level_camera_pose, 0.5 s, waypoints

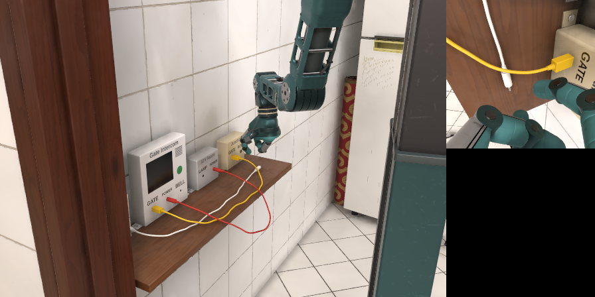R 104 537 1343, -19 88 43, -32 -47 82, 35, tips 0 30 107, 21 12 152, -21 12 153. Base. Camera 611, 0 36 93, 100 1 0
R526634586481588543468453582035t500500500i500500500m500500500 B500500500

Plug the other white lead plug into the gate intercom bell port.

R528635585501590544505456590035t500500499i499500499
